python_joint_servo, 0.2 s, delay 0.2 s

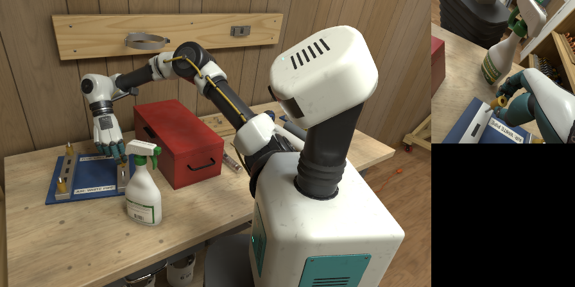R joints -42 131 67 -12 90 49, 422 -407 135, -12 -4 -99, -31 95 0, 12, tips 15 32 124, 24 60 125, 6 58 125, -11 43 56, -22 42 51. Torso joints 311. Base. Camera 218 334 666, -10 -84 -53, -99 6 8
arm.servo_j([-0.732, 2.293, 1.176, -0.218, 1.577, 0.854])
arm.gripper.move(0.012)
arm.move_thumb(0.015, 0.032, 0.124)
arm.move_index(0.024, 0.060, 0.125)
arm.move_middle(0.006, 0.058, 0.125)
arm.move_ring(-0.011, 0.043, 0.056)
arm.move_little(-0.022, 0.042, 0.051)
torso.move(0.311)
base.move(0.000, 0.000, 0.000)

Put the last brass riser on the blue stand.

arm.servo_j([-0.749, 2.287, 1.181, -0.210, 1.556, 0.840])
arm.gripper.move(0.000)
arm.move_thumb(0.017, 0.051, 0.117)
arm.move_index(0.022, 0.049, 0.121)
arm.move_middle(0.006, 0.051, 0.121)
